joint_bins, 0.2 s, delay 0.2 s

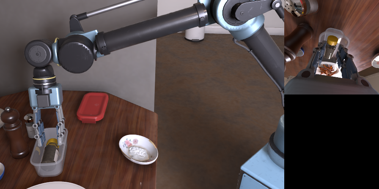R joints -53 43 105 18 90 88, 715 735 69, -25 18 -95, -58 -81 0, 44. Camera 29 980 645, 63 -56 -53, -66 -75 0

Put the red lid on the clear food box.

130 124 123 123 129 128 124
